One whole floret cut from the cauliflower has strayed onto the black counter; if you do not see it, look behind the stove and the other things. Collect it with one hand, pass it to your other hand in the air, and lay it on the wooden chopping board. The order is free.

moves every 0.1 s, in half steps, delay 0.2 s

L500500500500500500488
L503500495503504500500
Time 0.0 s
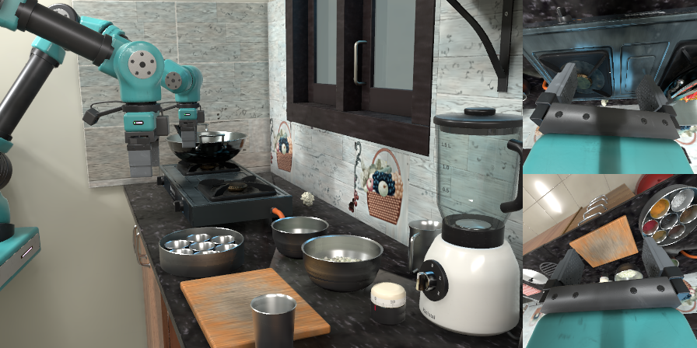C512 R445553503500600500492500600094 L443563661500600500494500600094

L510498487504512502500
L522498477508526501500
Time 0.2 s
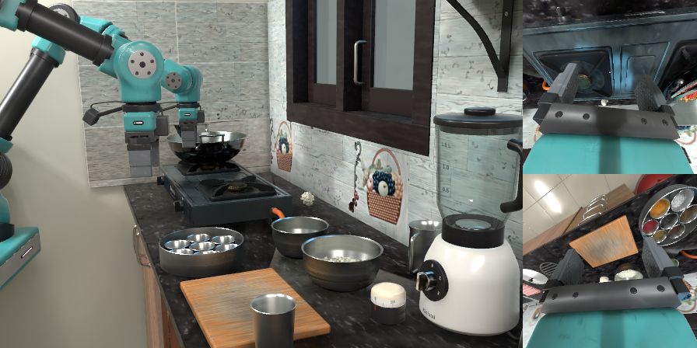C512 R445553503500600500492500600094 L444563660500600501496499600082

L540496470514540502500
L559496468520552502500
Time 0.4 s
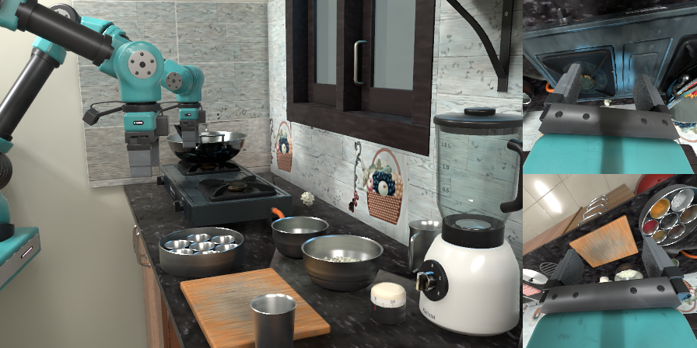C512 R445553503500600500492500600094 L447563657500600505508495600082

L570500475522558502500
L577502484522560502500
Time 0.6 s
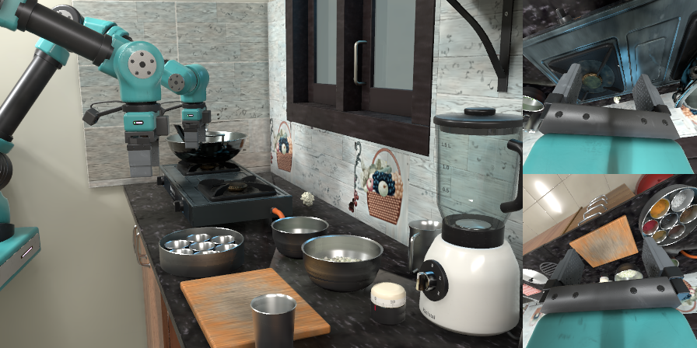C512 R445553503500600500492500600094 L454562654501599513529488595082

L579504496521558504500
L581508504522558502500
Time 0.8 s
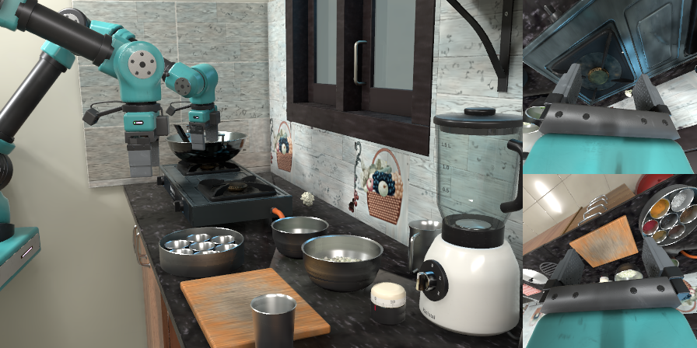C512 R445553503500600500492500600094 L463562653503598521549481585082

L580512510522560502500
L579514516521560501500
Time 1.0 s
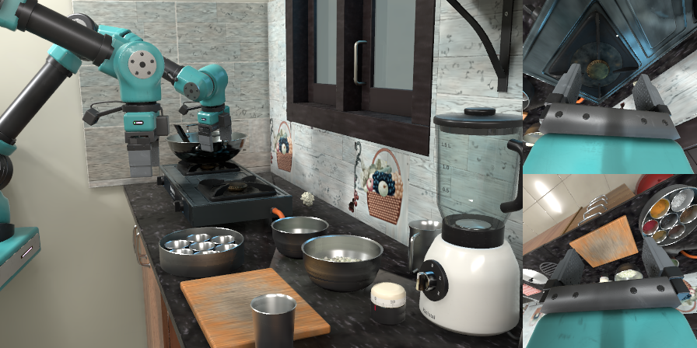C512 R445553503500600500492500600094 L472563653507596528567475570082

L580516520521560501500
L577520522522560502500
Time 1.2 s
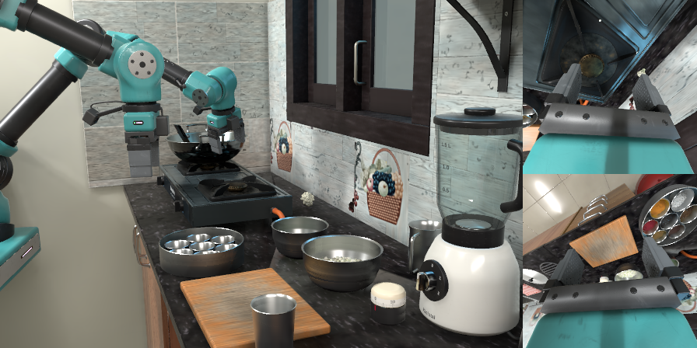C512 R445553503500600500492500600094 L478564655512594532578472556082

L577524525522560502500
L577526528521560501500
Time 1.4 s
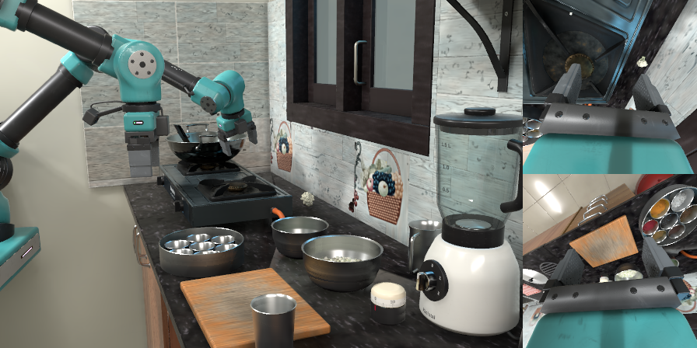C512 R445553503500600500492500600094 L489567658520591537591469528082

L574528528521560501500
L571532530522560502500
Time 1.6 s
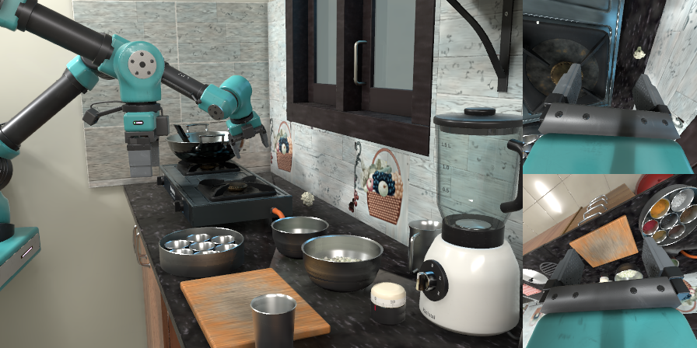C512 R445553503500600500492500600094 L495569660526589538594468510082

L569536532522560502500
L568538530521562501500
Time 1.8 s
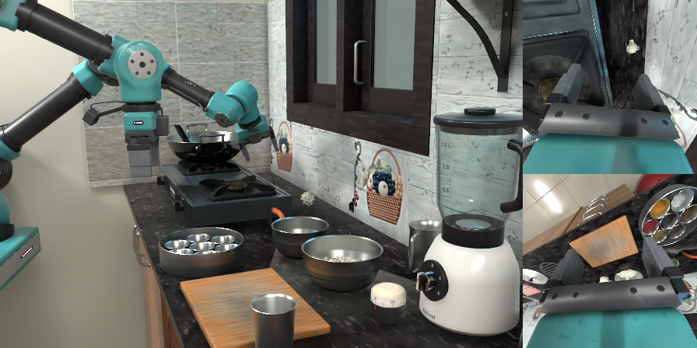C512 R445553503500600500492500600094 L505573664535585539593471480082

L565540530521562501500
L562546529521560501500
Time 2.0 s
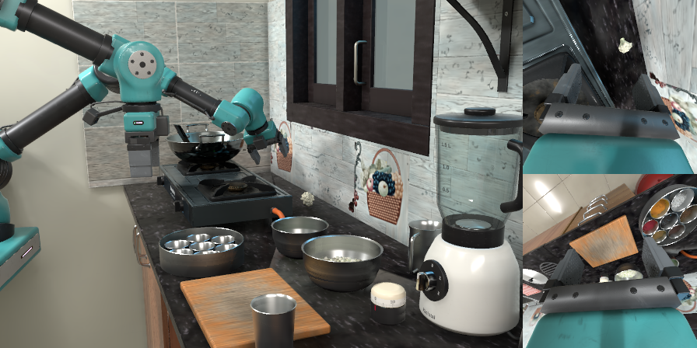C512 R445553503500600500492500600094 L512577667543582536586474457082

L559550529521560501500
L553554527521560501500
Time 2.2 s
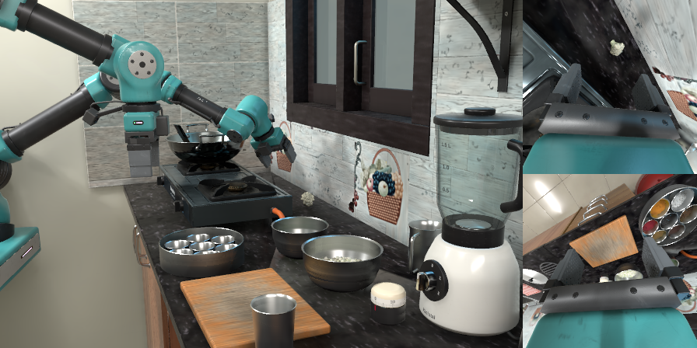C512 R445553503500600500492500600094 L517581669549581534578478441082

L549558525521560501500
L542560520521558501500
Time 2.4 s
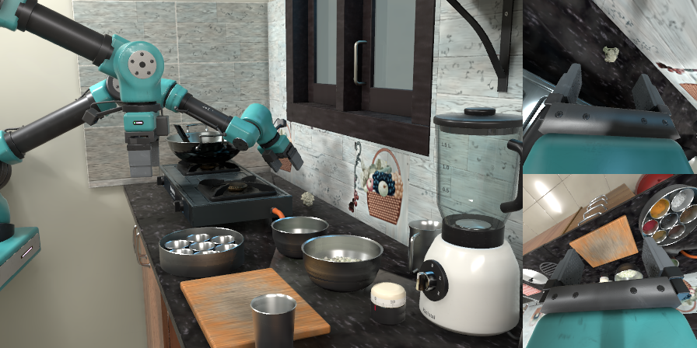C512 R445553503500600500492500600094 L523587672555578528562484423082

L535562515520556502500
L524552511516544500500
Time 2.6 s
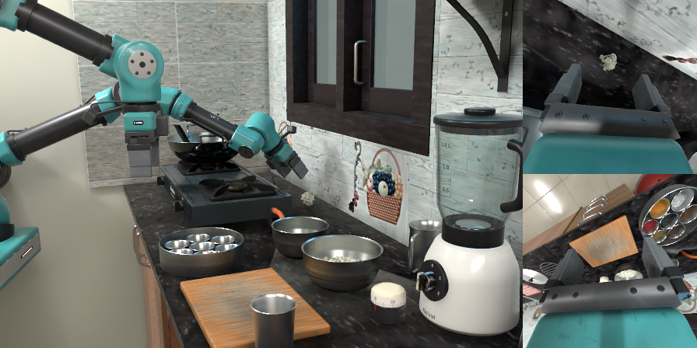C512 R445553503500600500492500600094 L528594674560577522544492410082

L512534506510528500500
L506518501506516501500
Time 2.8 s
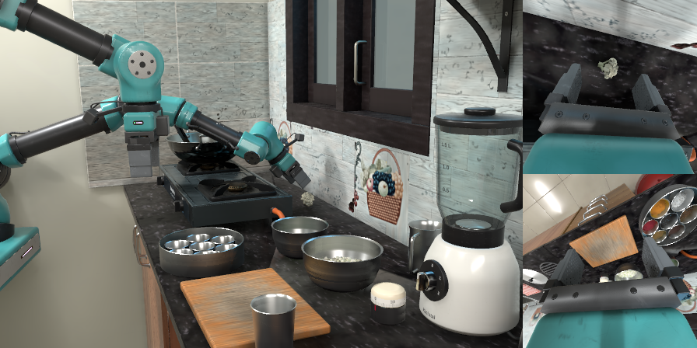C512 R445553503500600500492500600094 L531600675563576516527497404082

hold
hold
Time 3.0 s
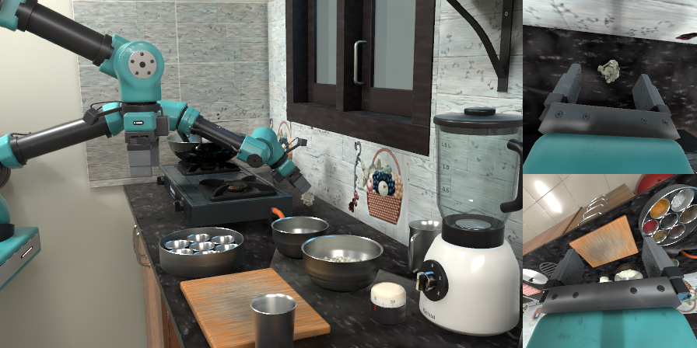C512 R445553503500600500492500600094 L532602675564576513520500402082

hold
hold
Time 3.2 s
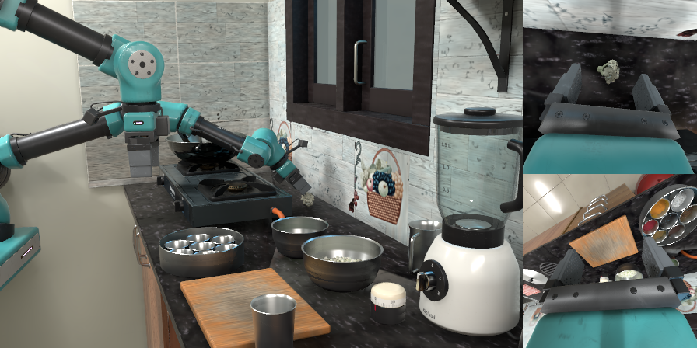C512 R445553503500600500492500600094 L532602675564576513520500402082

L504504502500500500497
L508510504500500500496
L515520506
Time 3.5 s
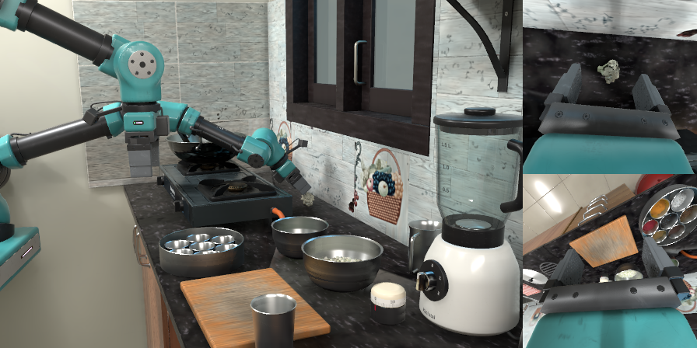C512 R445553503500600500492500600094 L532602675564576513520500402081

L521530506500498500497
L522538505
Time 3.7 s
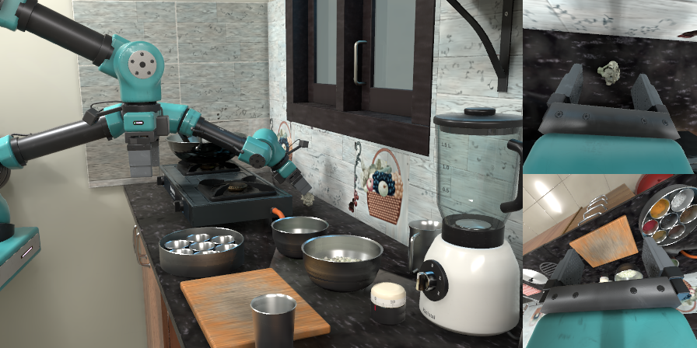C512 R445553503500600500492500600094 L533603676564576513520500402078

L521536504500500500497
L515528503
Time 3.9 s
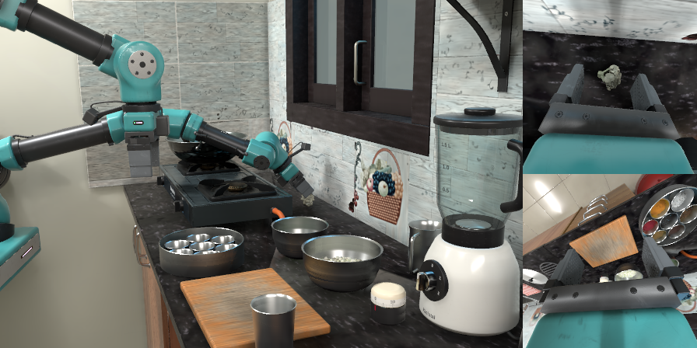C512 R445553503500600500492500600094 L536608676564576514521500402075

L508520501500500500497
L506510501
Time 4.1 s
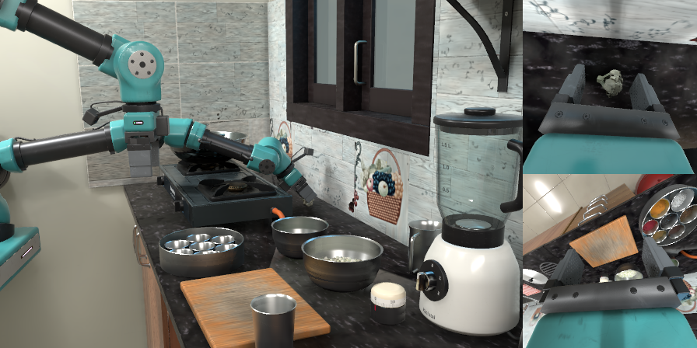C512 R445553503500600500492500600094 L538611677564576513521500402072

L504506502500500500497
hold
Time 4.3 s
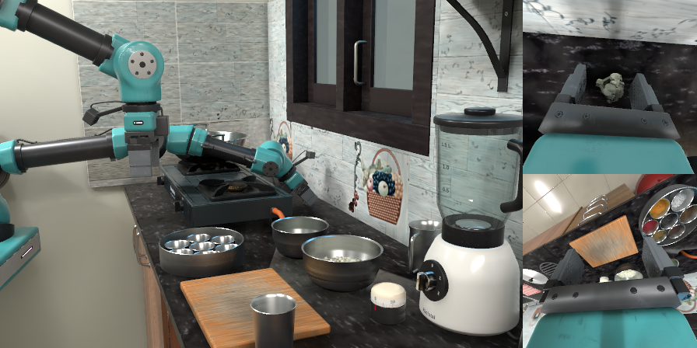C512 R445553503500600500492500600094 L538613677564576513521500402069

L500500500500500500497
hold
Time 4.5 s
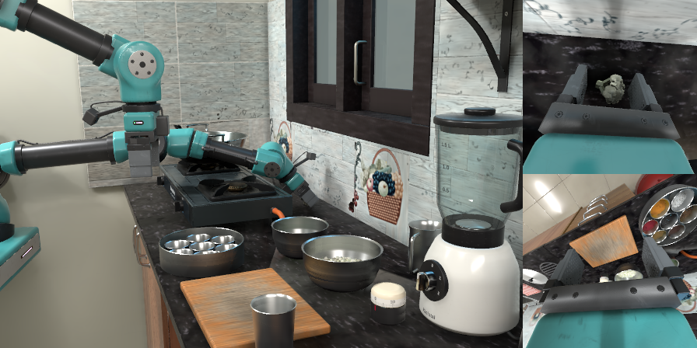C512 R445553503500600500492500600094 L539613677563576513521500402066

L500500500500500500497
hold
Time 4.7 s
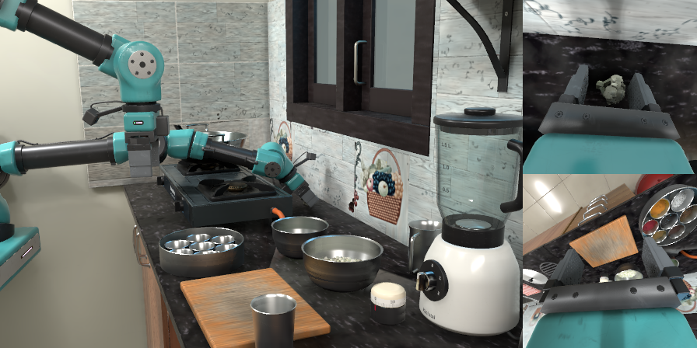C512 R445553503500600500492500600094 L539613677563576513521500402063

L500500500500500500497
hold
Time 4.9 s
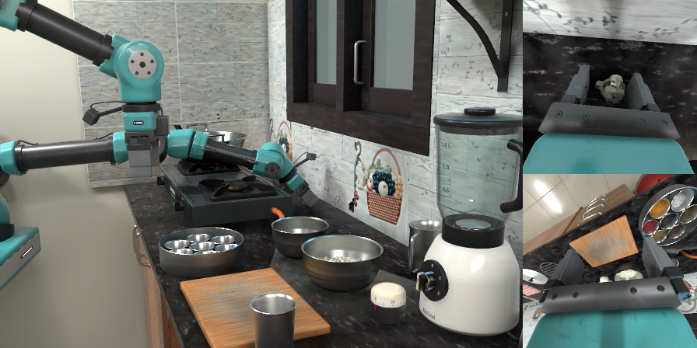C512 R445553503500600500492500600094 L539613677563576513521500402060

L500500500500500500497
hold
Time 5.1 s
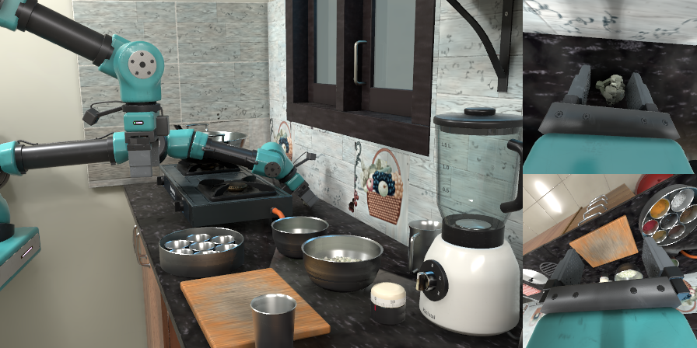C512 R445553503500600500492500600094 L539613677563576513521500402057

L500500500500500500497
hold
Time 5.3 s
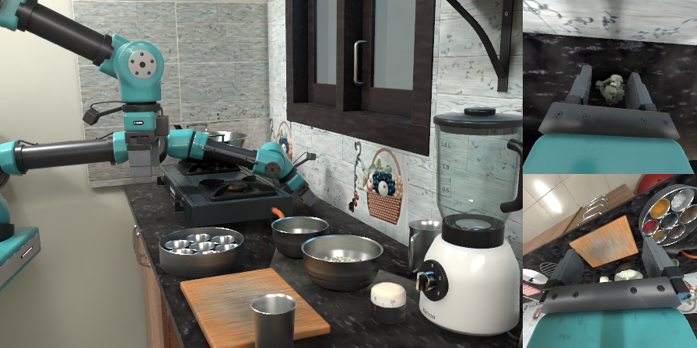C512 R445553503500600500492500600094 L539613677563576513521500402054

L500500500500500500497
hold
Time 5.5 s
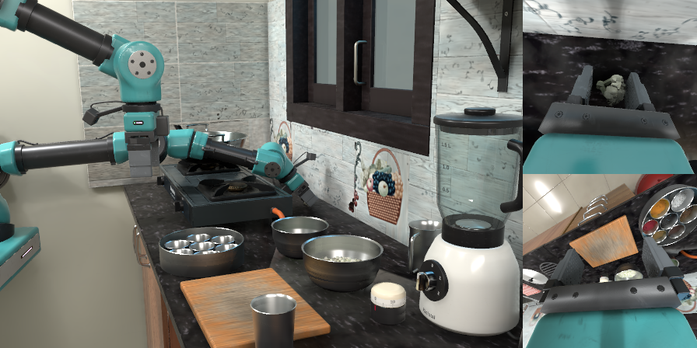C512 R445553503500600500492500600094 L539613677563576513521500402051

hold
hold
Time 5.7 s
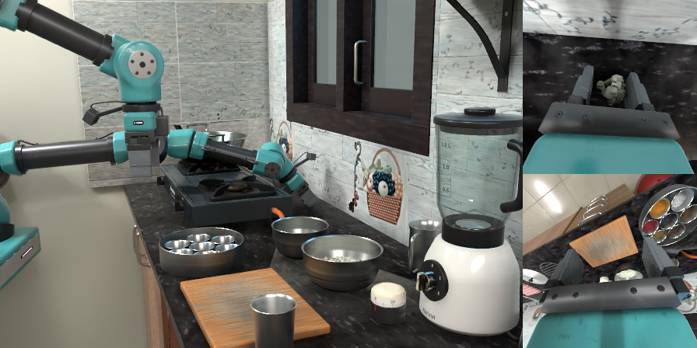C512 R445553503500600500492500600094 L539613677563576513521500402048

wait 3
L500498500
L500496500
L500494500
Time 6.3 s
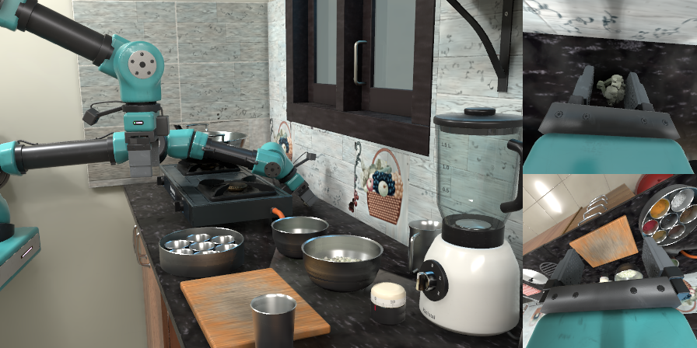C512 R445553503500600500492500600094 L539613677563576513521500402048

L499494498
L497490500
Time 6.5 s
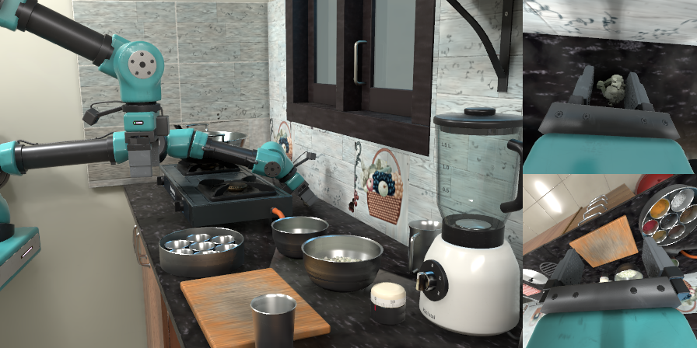C512 R445553503500600500492500600094 L539613677563576513521500402048

L494480499
L489470499
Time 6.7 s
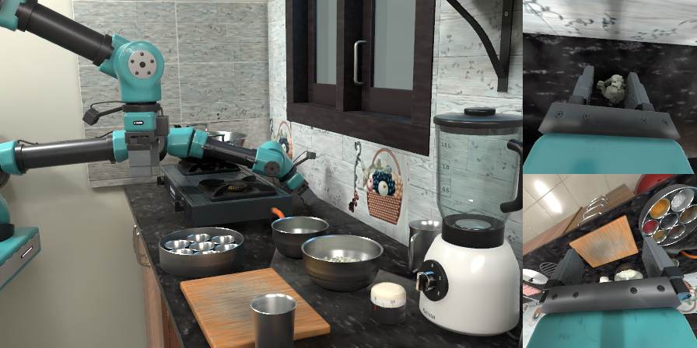C512 R445553503500600500492500600094 L538611677563576513521500402048

L482456497
L479448496
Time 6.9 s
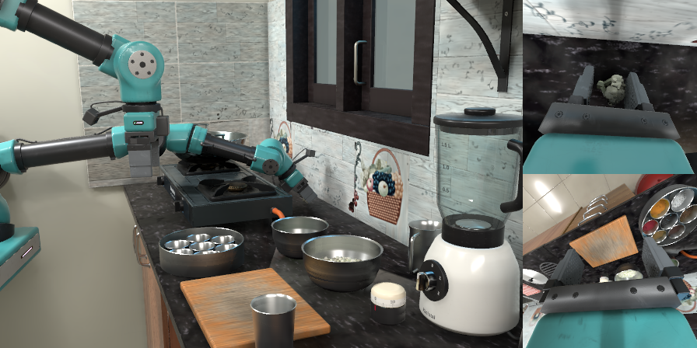C512 R445553503500600500492500600094 L537608677563576513521500402048

L481454495
L485470497
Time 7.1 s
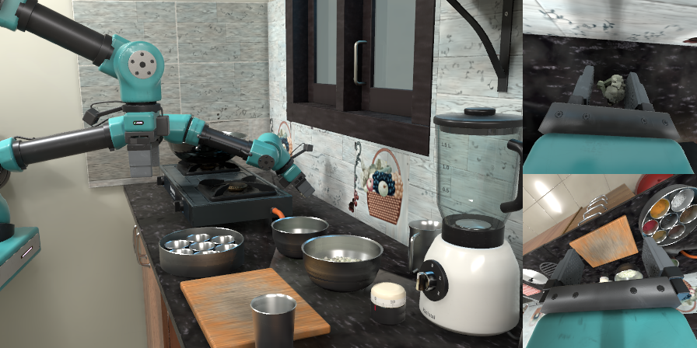C512 R445553503500600500492500600094 L534601676564576513521500402048

L493486498
L499494498
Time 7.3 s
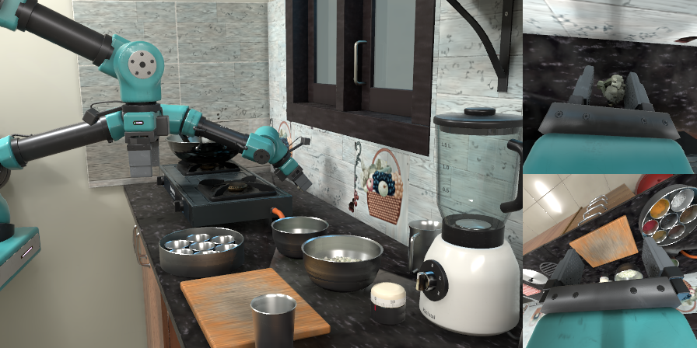C512 R445553503500600500492500600094 L533599676563576513521500402048

hold
hold
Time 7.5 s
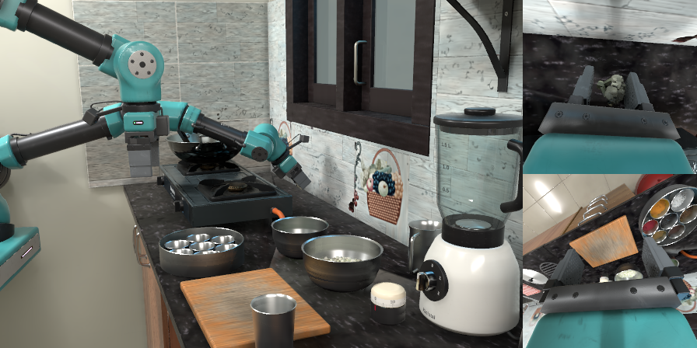C512 R445553503500600500492500600094 L533599676563576513521500402048

R504500502503500500484 L499498498500498500500
R507500505504500499500 L496490498497496500500
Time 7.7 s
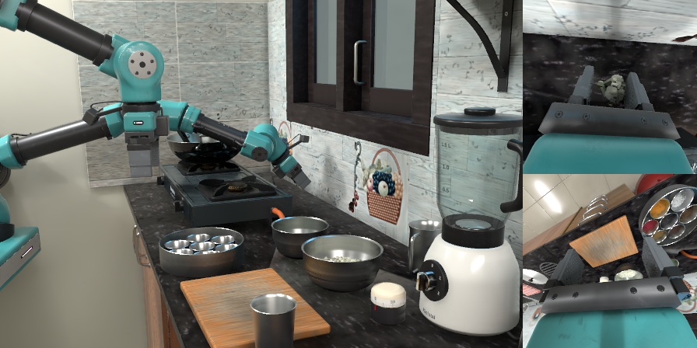C512 R445553503500600500492500600094 L533598676563576513521500402048

R512502508509498498500 L495478497490494500500
R518502513514498499500 L492466491483490501500
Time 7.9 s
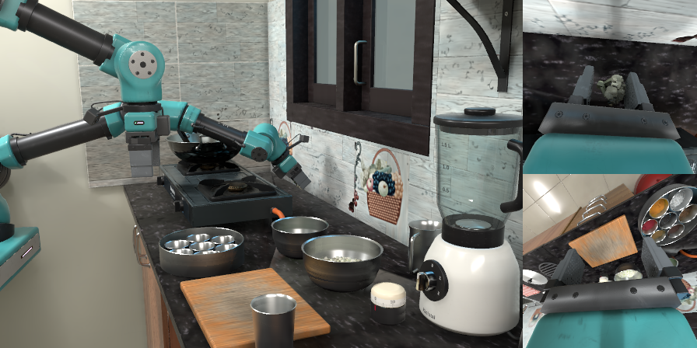C512 R446553503500600502492498600083 L532598675563576514522499402048

R527502517520496499500 L486452476476486502500
R532502520524496498500 L479442461468484502500
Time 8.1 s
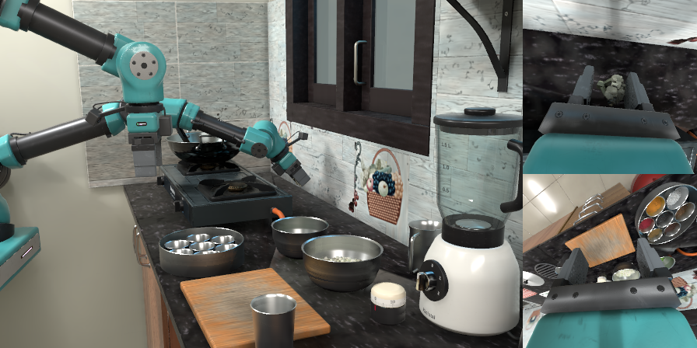C512 R449553505500600509491491599078 L531593674562577510527491404048

R536504522527496499500 L475440443460484504500
R539504525529496497500 L472442427455484508500
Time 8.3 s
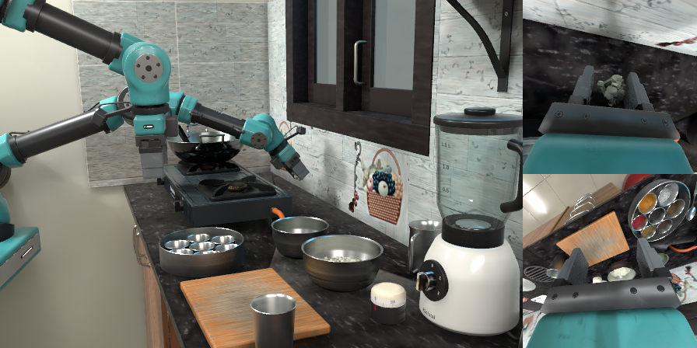C512 R451553507501599516490484598078 L529588670562578506531482407048

R538502528529496497500 L471448416452486511500
R540502527532494498500 L471454410450488512500
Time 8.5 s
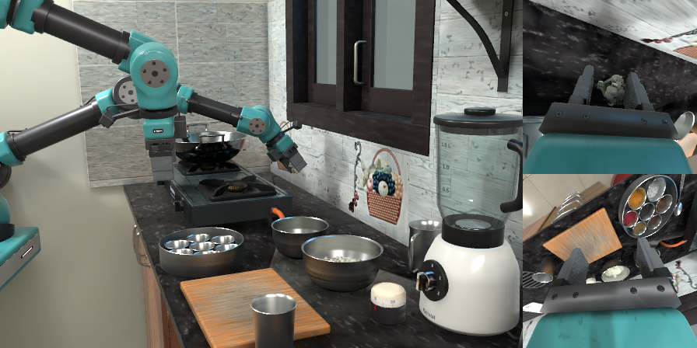C512 R457554511501596529488471595078 L526580661559580493539464415048

R540502527532494498500 L471460407452490513500
R540500527532496498500 L472466405453492515500
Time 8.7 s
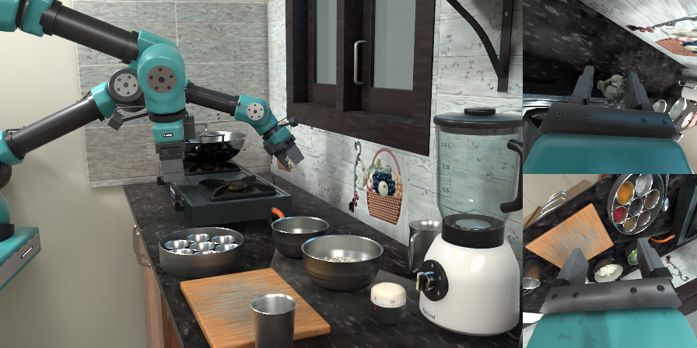C512 R460554513501593537486463592078 L523576653557580484543454422048

R540502527530496499500 L471470403451496516500
R540502527529496497500 L471474403451496519500
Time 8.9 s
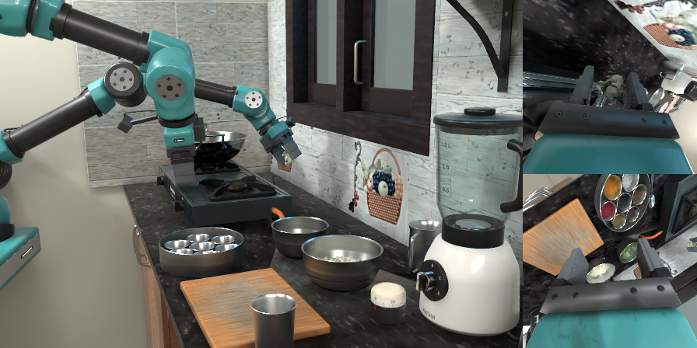C512 R464554516501588548484453587078 L520572643554579472548444433048

R538502528530496496500 L472478405453498518500
R538500528532494498500 L472478402451500519500
